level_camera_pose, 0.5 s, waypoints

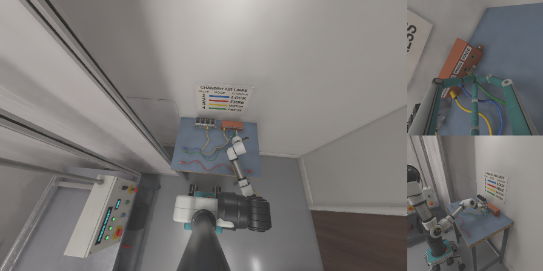R 275 1104 562, 6 68 73, -6 74 -67, 9, tips 0 -14 199, 9 4 200, -9 4 200. Base. Camera 1151, 0 89 45, 100 0 0
R569776390506568573494574433009t500500500i500500500m500500500 B500500500

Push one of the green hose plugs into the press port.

R569776394504568574496574433000i489498497m511498497
